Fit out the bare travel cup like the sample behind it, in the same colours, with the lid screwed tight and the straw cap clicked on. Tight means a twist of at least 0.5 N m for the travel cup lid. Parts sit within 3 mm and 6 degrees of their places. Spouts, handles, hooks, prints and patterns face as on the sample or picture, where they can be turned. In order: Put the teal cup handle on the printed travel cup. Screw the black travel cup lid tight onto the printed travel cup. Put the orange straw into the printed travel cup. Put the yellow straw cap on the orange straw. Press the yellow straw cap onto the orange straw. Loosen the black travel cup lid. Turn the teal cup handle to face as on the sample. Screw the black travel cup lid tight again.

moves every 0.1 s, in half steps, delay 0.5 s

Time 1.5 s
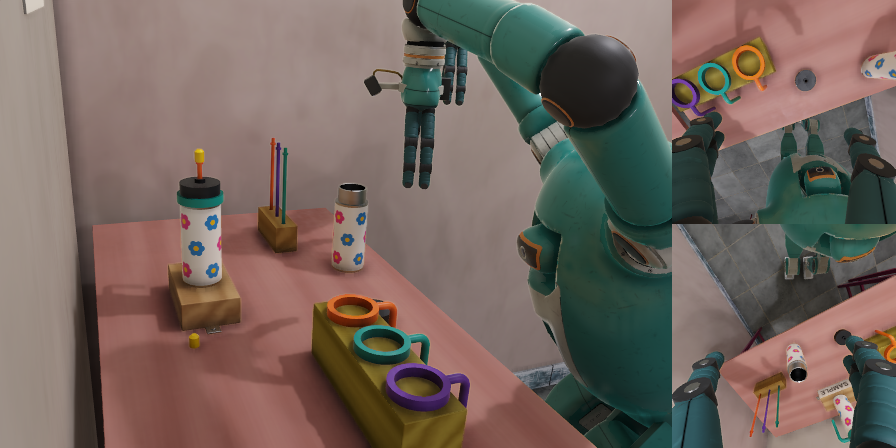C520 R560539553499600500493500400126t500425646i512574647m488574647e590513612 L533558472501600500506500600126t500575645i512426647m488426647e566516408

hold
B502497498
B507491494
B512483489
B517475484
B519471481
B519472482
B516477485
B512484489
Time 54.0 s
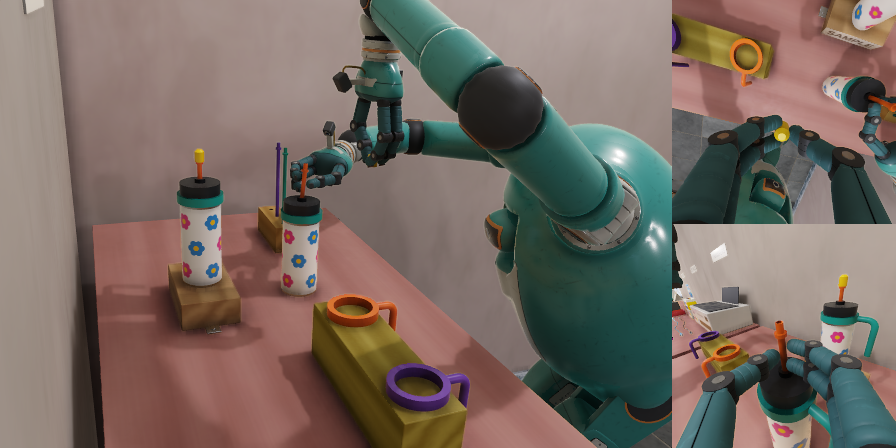C520 R492579520459512409409501541008t500486645i512512647m488510646e556579634 L518557484500600500444500583005t500512646i512490646m488490646e548526421

hold
R507498517 L483494523500492500500
R515496535 L465488548500484500500
R520496551 L449482573500476500500
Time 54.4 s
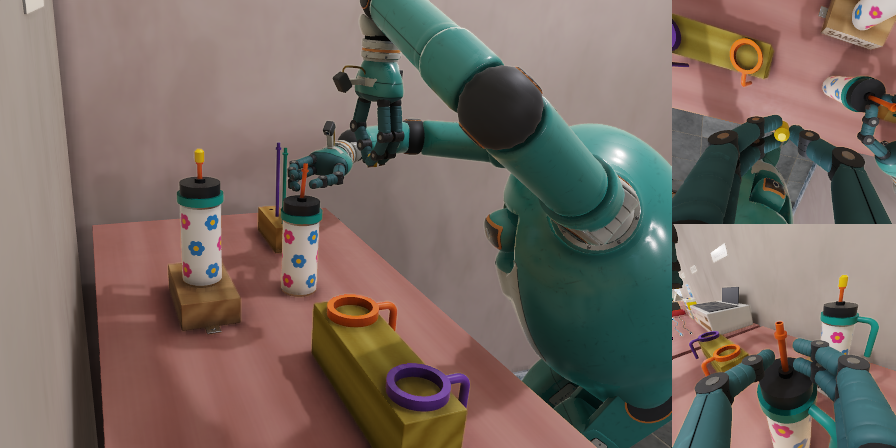C520 R492579520459512409409501541019t500481645i512518647m488518646e556579634 L519557484500600500444500583005t500512646i512490646m488490646e548526421

R523494556t500496500i500505500m500504500 L439478588500468500500
R520494546t500490500i500510500m500510500 L435476592500464500500
R516494532 L433478593500462500500
R507498517 L436494585501464502500m500502500
L443512574501468502500
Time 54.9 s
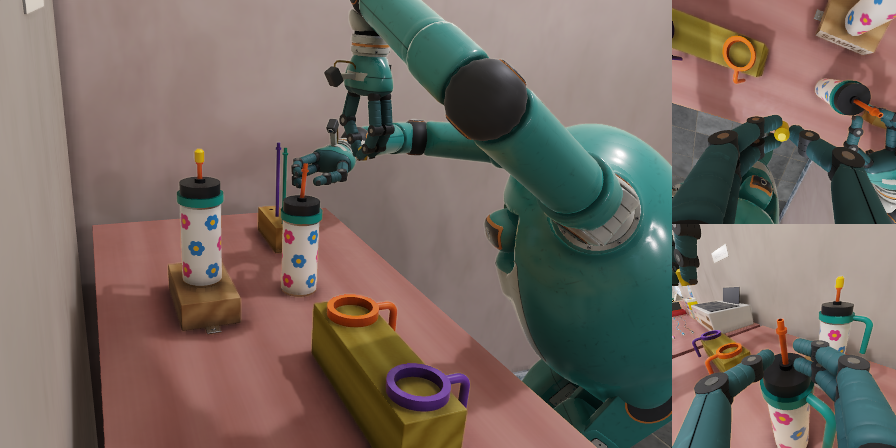C520 R494579523459512409409501541020t500481645i512518647m488518646e559580637 L515556489500600500439500579005t500512646i512490646m488490646e545525426

L462532542501476502500
L482542517501484502500
L496530500501492502500
hold
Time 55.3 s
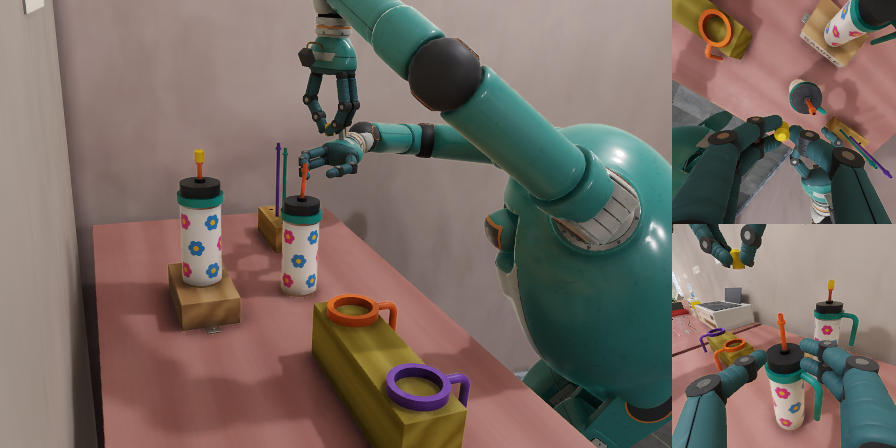C520 R498577534459512409409500541037t500472645i512526647m488526646e567583644 L499551511501600500419501558005t500512646i512490646m488490646e537521450

hold
hold
R500500500 L496518493498500504500
L493534488494500506500
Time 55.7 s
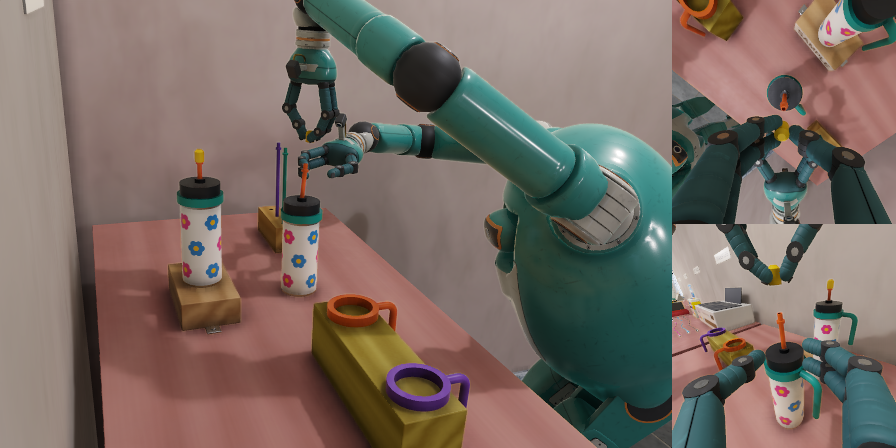C520 R498578534459512409409501541039t500471645i512528647m488528646e567583644 L492557519500600500410500544005t500512645i512490646m488490647e533523462

L494534490494500506500e499504487
L498526497e501500490
L500514500
hold
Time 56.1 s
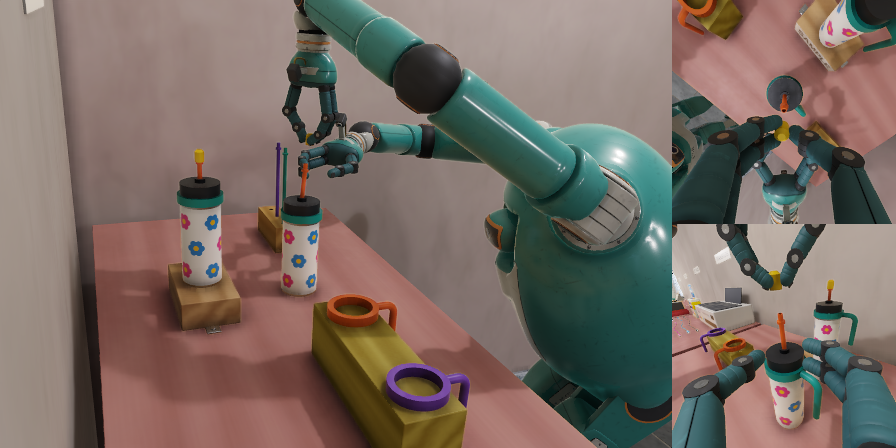C520 R498577534459512409409501541039t500471645i512528647m488528646e567583644 L492558519499600500410499544005t500512645i512490646m488490647e533524461

hold
hold
Lm500504499
L500504500
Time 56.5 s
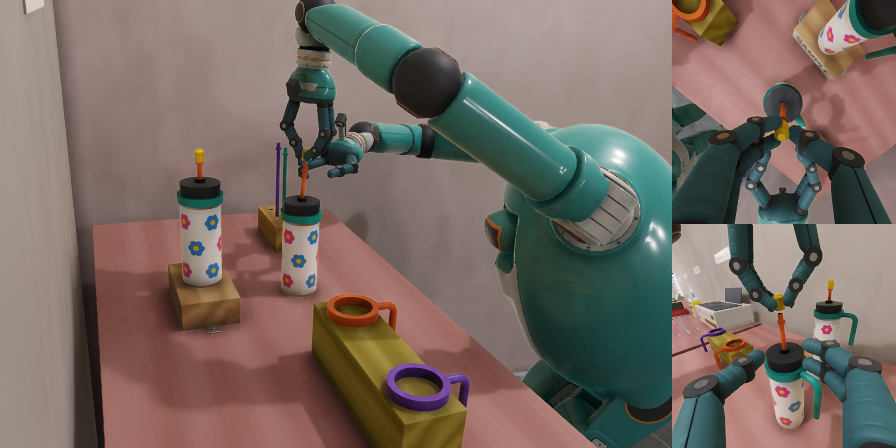C520 R498577534459512409409501541039t500471645i512528647m488528646e567583644 L491565517496600497410498544005t500512645i512490646m488490647e533525458

L500508500
L499510498
L499510498
L499512498
L500512500
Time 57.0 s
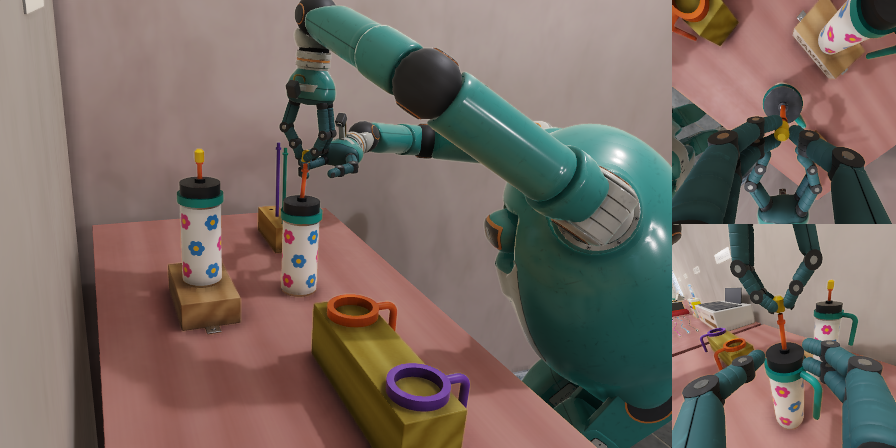C520 R498577534459512409409500541039t500471645i512528647m488528646e567583644 L491565517496600497410498544005t500512645i512490646m488490647e533525458

L497510499502498499500
L496508498502500496500
L495508496502500496500
L495508496502500496500
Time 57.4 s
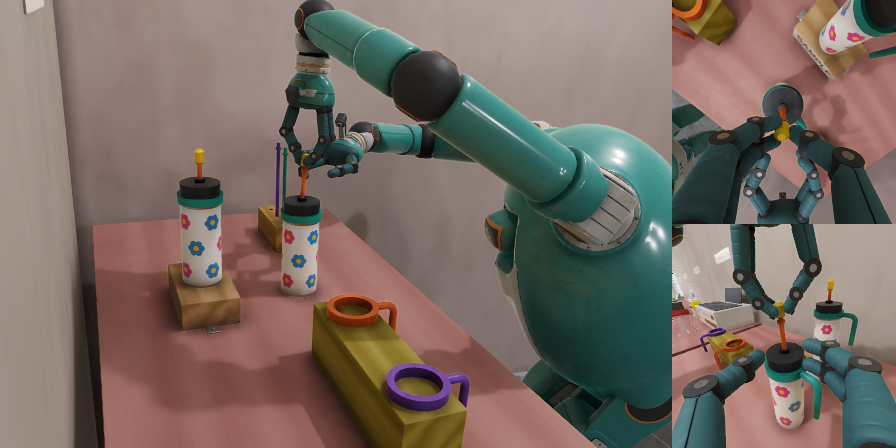C520 R498577534459512409409501541039t500471645i512528647m488528646e567583644 L491567516496600497410498544005t500512646i512490646m488490647e532526457

L496508498503500498500
L496508498503500498500
L497506499
hold
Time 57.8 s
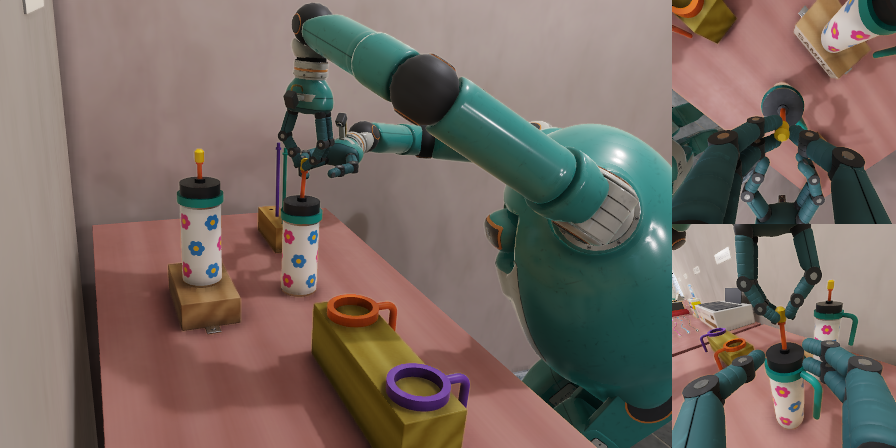C520 R498577534459512409409500541039t500471645i512528647m488528646e567583644 L490569516498600498410499544005t500512645i512490646m488490647e532527457

L500502500
hold
hold
hold
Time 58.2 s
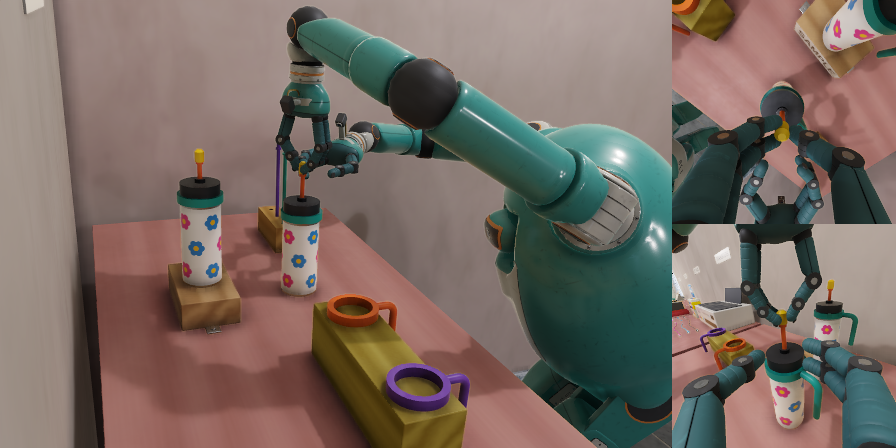C520 R498577534459512409409501541039t500471645i512528647m488528646e567583644 L490571515499600500410499544005t500512645i512490646m488490647e531528455

L500504500
L500508500
L499510498
R500500500 L499510498
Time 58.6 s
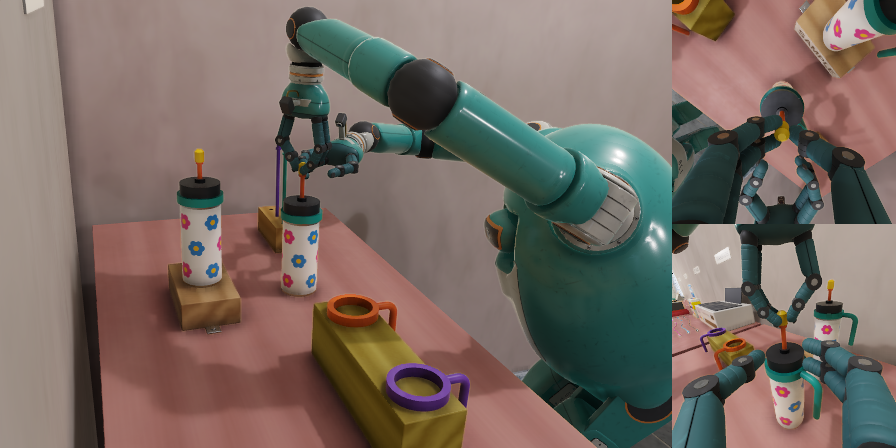C520 R498577534459512409409501541039t500471645i512528647m488528646e567583644 L489571515499600500410499544005t500512645i512490646m488490647e531528455

L500510500
L500510500
L500510500
L500512500
L497512499
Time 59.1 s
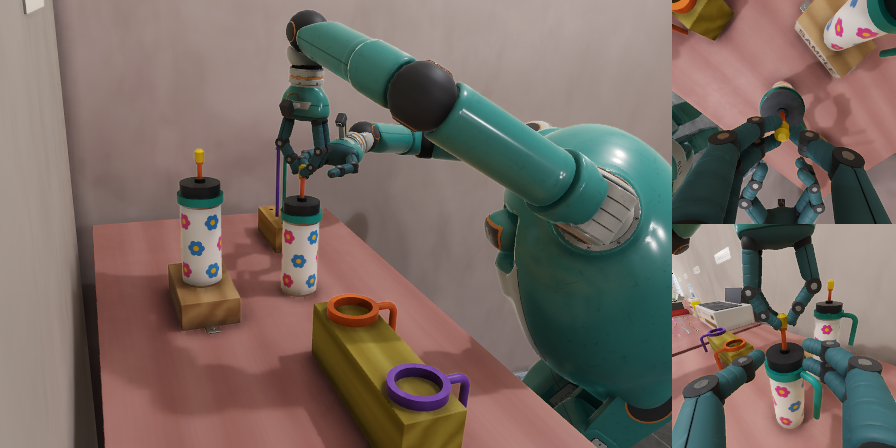C520 R498577534459512409409501541039t500471645i512528647m488528646e567583644 L490572515499600500410499544005t500512645i512490646m488490647e531529455

L497510499
hold
L497500499
hold
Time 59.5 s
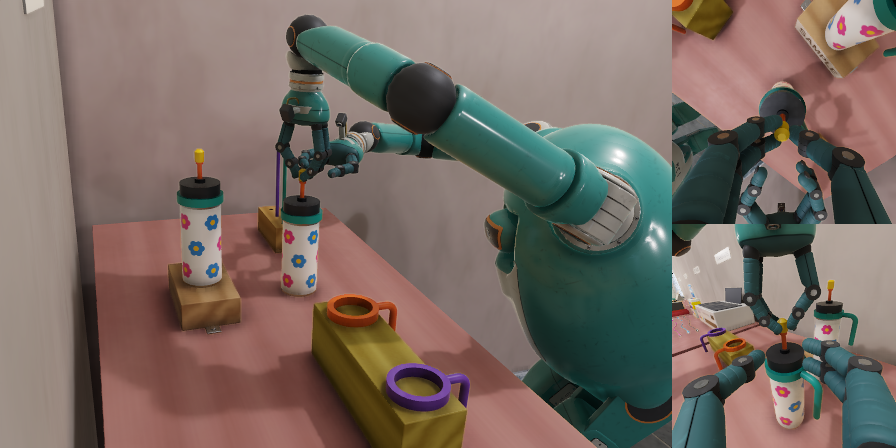C520 R498577534459512409409501541039t500471645i512528647m488528646e567583644 L490574515499600500410499544005t500512645i512490646m488490647e531529454

L500502500
hold
hold
hold
Lt500496499i500506498m500502499
